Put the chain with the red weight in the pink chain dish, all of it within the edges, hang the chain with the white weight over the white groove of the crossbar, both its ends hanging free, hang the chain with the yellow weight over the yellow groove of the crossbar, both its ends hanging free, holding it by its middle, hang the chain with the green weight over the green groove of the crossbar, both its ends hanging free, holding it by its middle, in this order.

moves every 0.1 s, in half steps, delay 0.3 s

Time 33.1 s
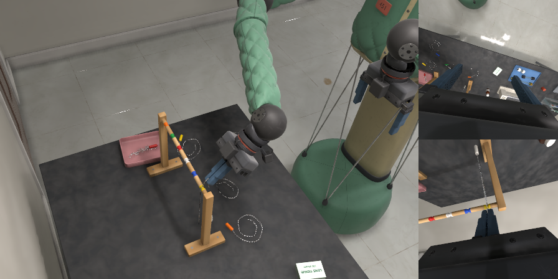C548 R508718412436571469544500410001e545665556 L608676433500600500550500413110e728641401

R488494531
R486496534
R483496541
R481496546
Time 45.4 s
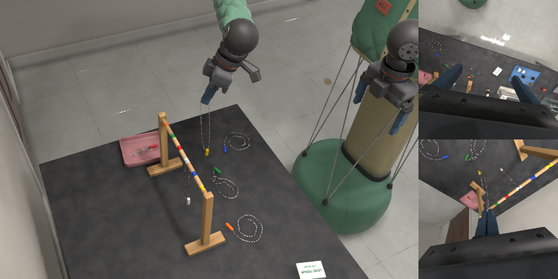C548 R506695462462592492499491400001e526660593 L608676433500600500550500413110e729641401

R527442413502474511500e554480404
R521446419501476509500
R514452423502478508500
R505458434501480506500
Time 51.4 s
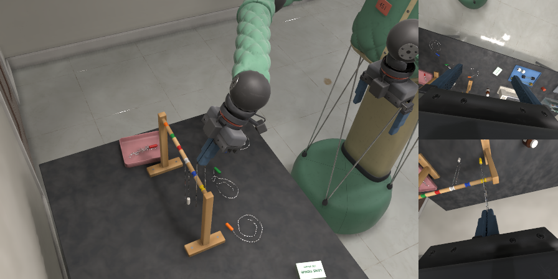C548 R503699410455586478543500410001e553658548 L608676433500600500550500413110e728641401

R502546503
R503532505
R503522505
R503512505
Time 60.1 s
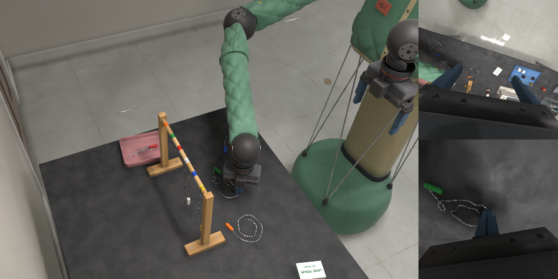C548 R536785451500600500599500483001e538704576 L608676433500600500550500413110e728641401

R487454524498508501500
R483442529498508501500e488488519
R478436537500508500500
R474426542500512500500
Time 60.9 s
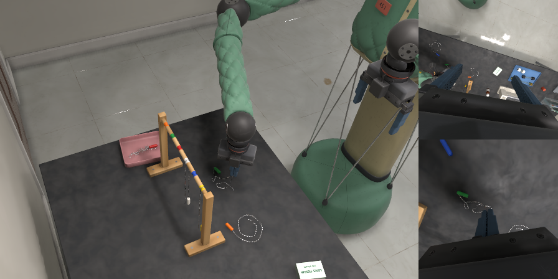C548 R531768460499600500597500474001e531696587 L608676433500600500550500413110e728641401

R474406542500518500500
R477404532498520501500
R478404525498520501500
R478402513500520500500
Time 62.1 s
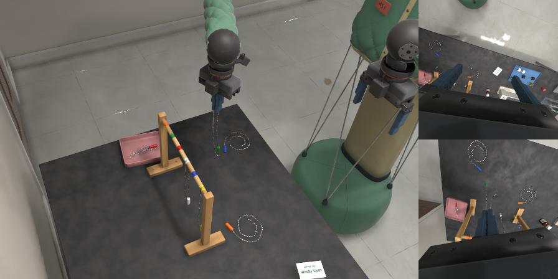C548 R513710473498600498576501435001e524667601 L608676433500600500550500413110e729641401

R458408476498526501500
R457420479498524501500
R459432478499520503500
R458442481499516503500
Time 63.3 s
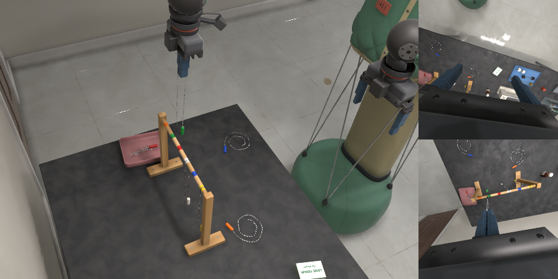C548 R489670459496600498544500410001e535643578 L608676433500600500550500413110e729641401

hold
hold
R500498504
hold
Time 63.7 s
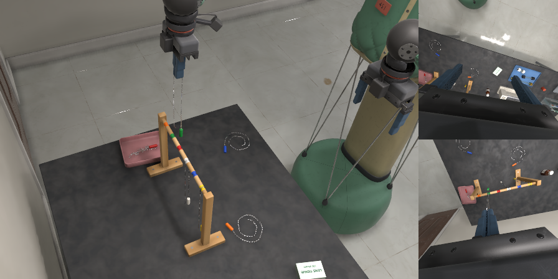C548 R487670458495600497544500410001e536643576 L608676433500600500550500413110e729641401

hold
hold
hold
hold
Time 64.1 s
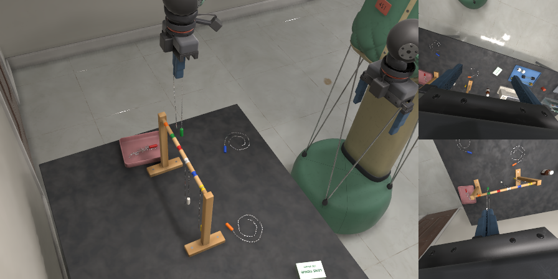C548 R487670458495600497544500410001e536643576 L608676433500600500550500413110e729641401

hold
hold
hold
hold
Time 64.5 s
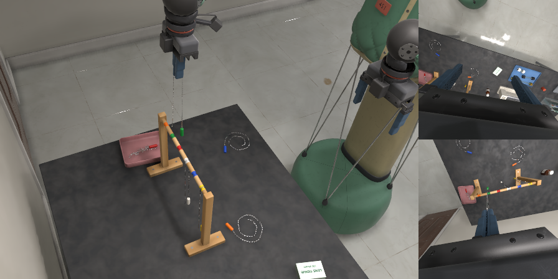C548 R487670458495600497544500410001e536643576 L608676433500600500550500413110e729641401

hold
hold
hold
hold
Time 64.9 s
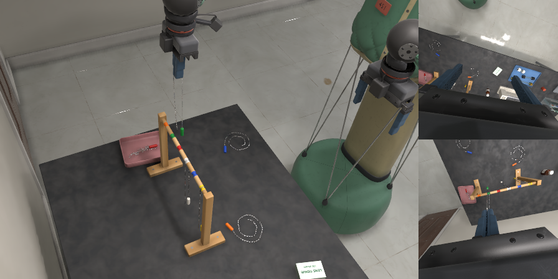C548 R487670458495600497544500410001e536643576 L608676433500600500550500413110e729641401

hold
hold
hold
hold
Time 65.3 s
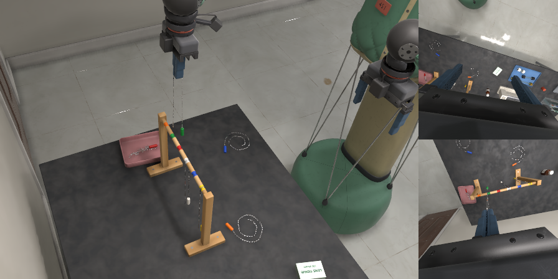C548 R487670458495600497544500410001e536643576 L608676433500600500550500413110e729641401

hold
hold
hold
hold
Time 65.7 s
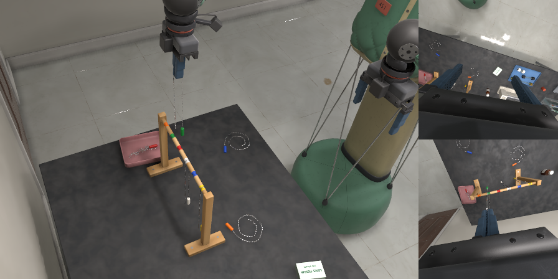C548 R487670458495600497544500410001e536643576 L608676433500600500550500413110e729641401

hold
hold
hold
hold
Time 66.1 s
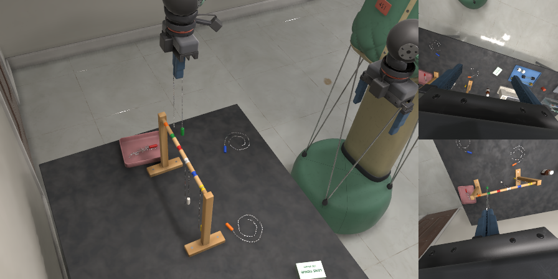C548 R487670458495600497544500410001e536643576 L608676433500600500550500413110e729641401

hold
hold
hold
hold
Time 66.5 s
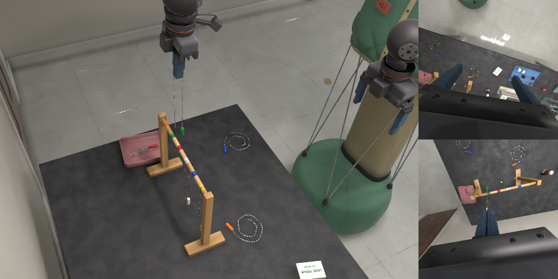C548 R487670458495600497544500410001e536643576 L608676433500600500550500413110e729641401

R500498504
R499498503
R496502500
R493504500
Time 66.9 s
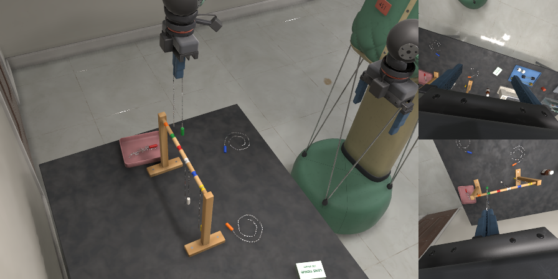C548 R487670458495600497544500410001e536643576 L608676433500600500550500413110e729641401

R492508498
R491510496
R489516497
R489524497
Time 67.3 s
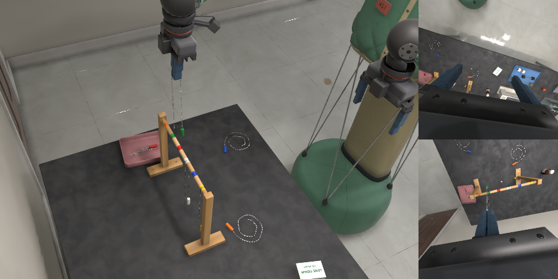C548 R486671458495600497544500410001e537643575 L608676433500600500550500413110e729641401

R490534499
R490542499
R491552501
R497564502
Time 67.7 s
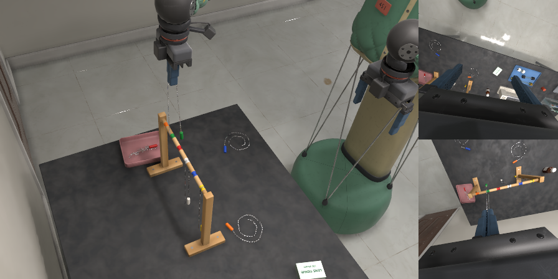C548 R483675456495600497544500410001e538645572 L608676433500600500550500413110e729641401

R498572504
R499580503
R498582501
R498582501
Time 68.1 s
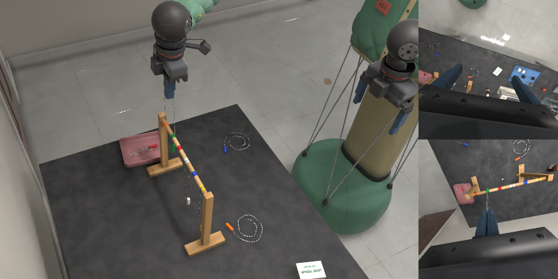C548 R481686455495600498544500410001e537651572 L608676433500600500550500413110e729641401

R499578503
R501568502
R501556502
R500546504
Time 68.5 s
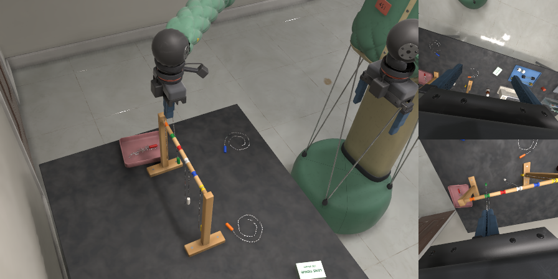C548 R481704455495600498544500410001e535660573 L608676433500600500550500413110e729641401

R500534504
R500522504
R502512503
R502506503
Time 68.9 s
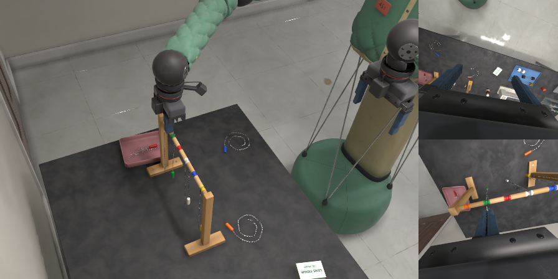C548 R480718455495600498544500410001e534667573 L608676433500600500550500413110e729641401

hold
hold
hold
hold
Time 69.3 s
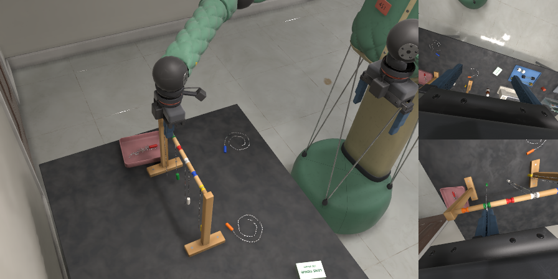C548 R480722454495600497544500410001e534669573 L608676433500600500550500413110e729641401

hold
R503496505
hold
R501496506
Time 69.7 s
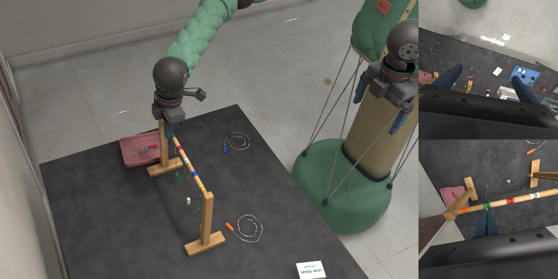C548 R480722454495600497544500410001e534669573 L608676433500600500550500413110e729641401

hold
hold
hold
hold
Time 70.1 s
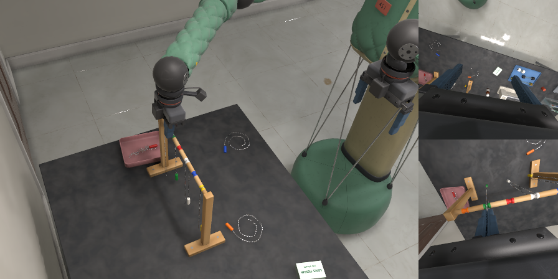C548 R480722455495600497544500410001e534669574 L608676433500600500550500413110e729641401

hold
hold
hold
R502498503500502500511
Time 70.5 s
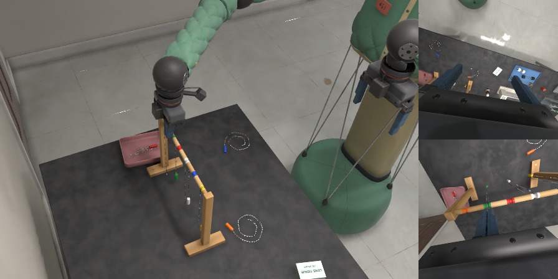C548 R480722455495600497544500410001e534669574 L608676433500600500550500413110e729641401

hold
R502496503500500500500
hold
hold
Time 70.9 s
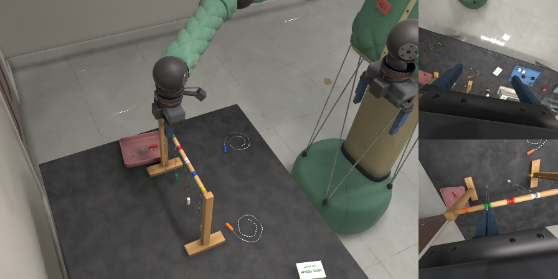C548 R480722455495600497544500410007e534669574 L608676433500600500550500413110e729641401

R503494505
R503490505
R503478505
R506466506
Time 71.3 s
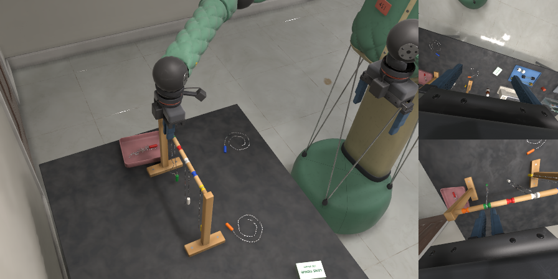C548 R480722455495600498544500410012e534669574 L608676433500600500550500413110e729641401

R515452510
R525440515
R537432522
R549428527
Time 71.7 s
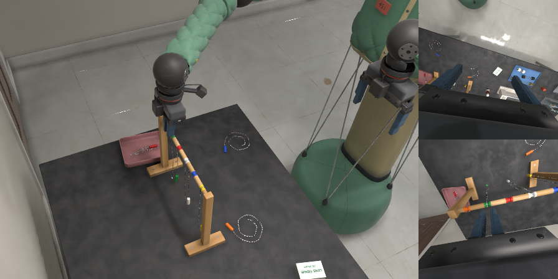C548 R481718455495600498544500410012e534667574 L608676433500600500550500413110e729641401

R554428528
R554430528
R549438527
R544444522
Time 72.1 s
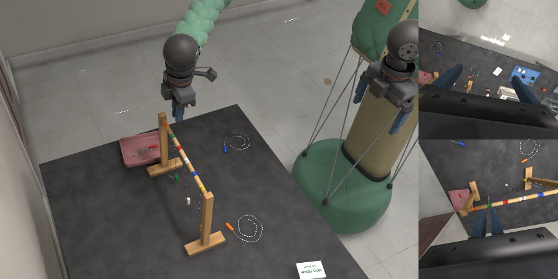C548 R488705459495600497544500410012e531661581 L608676433500600500550500413110e729641401

R531458516
R521474511
R511488507
R503494505
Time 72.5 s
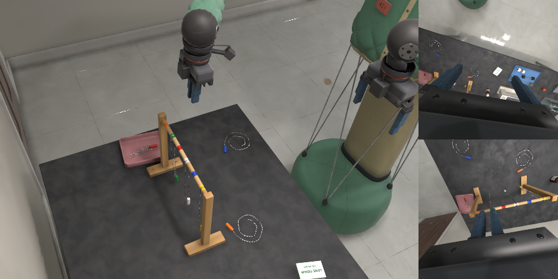C548 R498692463495600497544500410012e528655588 L608676433500600500550500413110e729641401

hold
hold
hold
hold
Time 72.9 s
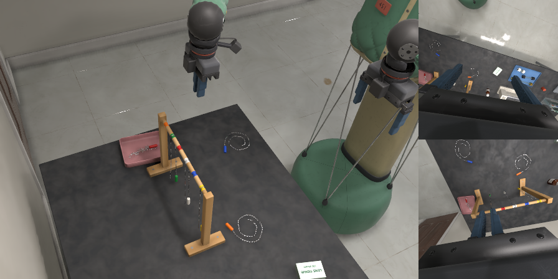C548 R501689464495600498544500410012e528654590 L608676433500600500550500413110e729641401

hold
hold
hold
hold
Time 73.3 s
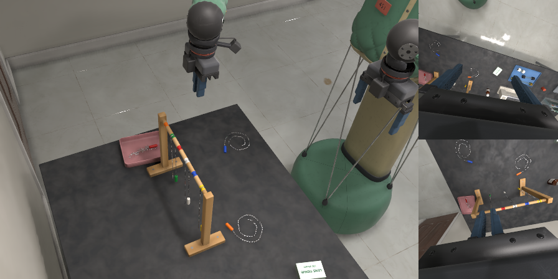C548 R501689464495600498544500410012e528654590 L608676433500600500550500413110e729641401

hold
hold
hold
hold
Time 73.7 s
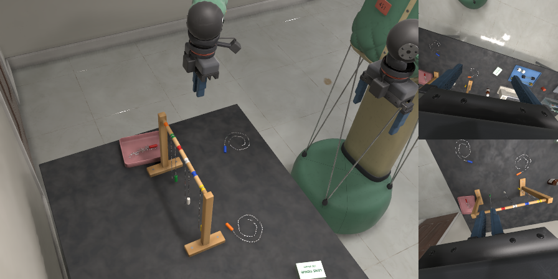C548 R501689464495600498544500410012e528654590 L608676433500600500550500413110e729641401

hold
hold
hold
hold
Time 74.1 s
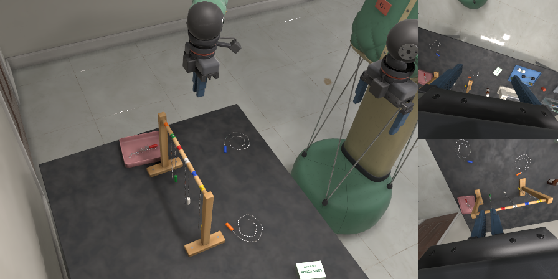C548 R501689464495600498544500410012e528654590 L608676433500600500550500413110e729641401

hold
hold
hold
hold
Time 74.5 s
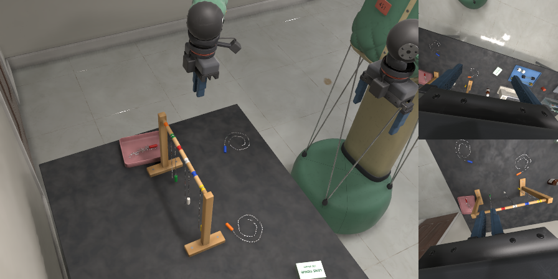C548 R501689464495600498544500410012e528654590 L608676433500600500550500413110e729641401

done
